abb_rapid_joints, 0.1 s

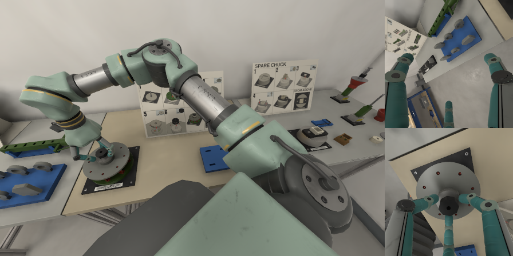R joints 106 5 -105 82 -101 95 -57, 505 39 117, 0 0 -100, 21 -98 0, 46, tips 0 -31 146, 27 15 147, -27 16 147. L joints 114 66 -86 133 -145 118 -104, 470 334 270, 63 17 -76, -42 -75 -51, 142, tips 0 82 147, 71 -41 147, -71 -41 147. Torso joints 302. Base. Head -40 46. Camera 88 -49 519, 54 -45 -72, -64 -77 0
T_ROB_R: MoveAbsJ [105.8,4.8,-104.9,82.3,-101.2,94.7,-56.6], vmax, fine, tool0;
T_ROB_R: g_MoveTo 46.1;
T_ROB_R: Set_thumb [0.0,-31.1,146.3];
T_ROB_R: Set_index [26.8,15.3,146.8];
T_ROB_R: Set_middle [-26.9,15.6,146.8];
T_ROB_L: MoveAbsJ [114.1,65.7,-85.6,133.0,-145.2,118.4,-103.7], vmax, fine, tool0;
T_ROB_L: g_MoveTo 142.1;
T_ROB_L: Set_thumb [0.0,82.0,146.6];
T_ROB_L: Set_index [71.1,-41.0,146.5];
T_ROB_L: Set_middle [-71.0,-41.0,146.6];
Set_torso [302.1];
Set_base [0.0,0.0,0.0];
Set_head [-39.5,45.6];

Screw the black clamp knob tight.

T_ROB_R: MoveAbsJ [106.9,4.5,-106.6,82.4,-99.0,92.8,-94.5], vmax, fine, tool0;
T_ROB_R: g_MoveTo 46.5;
T_ROB_R: Set_thumb [0.0,-31.7,146.7];
T_ROB_R: Set_index [27.0,15.1,146.8];
T_ROB_R: Set_middle [-26.4,15.9,146.8];
T_ROB_L: Set_middle [-71.1,-41.0,146.5];
Set_base [-0.1,0.1,0.0];
